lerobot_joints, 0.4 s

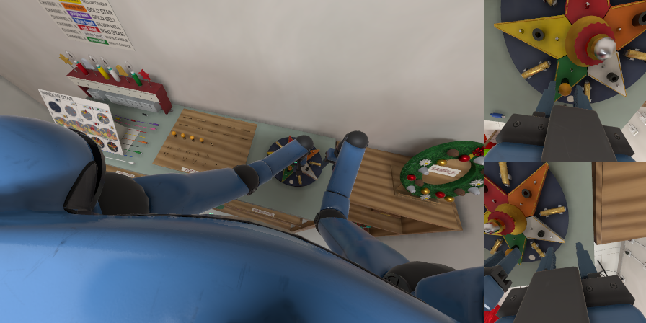R joints 9 19 87 0 -106 -10, 542 -293 135, 0 0 -100, 0 -100 0, 42. L joints -38 37 45 1 -82 38, 522 -128 70, 0 -1 -100, 1 -100 1, 37. Torso joints 775. Base. Camera 91 17 881, 44 12 -89, 27 -96 0
{"right_j1.pos": 9.5, "right_j2.pos": 18.7, "right_j3.pos": 87.0, "right_j4.pos": 0.0, "right_j5.pos": -105.5, "right_j6.pos": -9.7, "right_grip.pos": 45, "left_j1.pos": -37.6, "left_j2.pos": 37.1, "left_j3.pos": 45.2, "left_j4.pos": 0.6, "left_j5.pos": -81.9, "left_j6.pos": 38.2, "left_grip.pos": 40, "t1.pos": 775.5, "forward.pos": 0.0, "left.pos": 0.0, "turn_left.pos": 0.0}

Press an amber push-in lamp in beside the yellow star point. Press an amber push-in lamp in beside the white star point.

{"right_j1.pos": 8.7, "right_j2.pos": 18.6, "right_j3.pos": 87.2, "right_j4.pos": 0.0, "right_j5.pos": -105.6, "right_j6.pos": -8.7, "right_grip.pos": 45, "left_j1.pos": -36.6, "left_j2.pos": 34.0, "left_j3.pos": 59.7, "left_j4.pos": 0.6, "left_j5.pos": -93.4, "left_j6.pos": 37.8, "left_grip.pos": 45, "t1.pos": 775.4, "forward.pos": 0.1, "left.pos": 0.1, "turn_left.pos": 0.0}
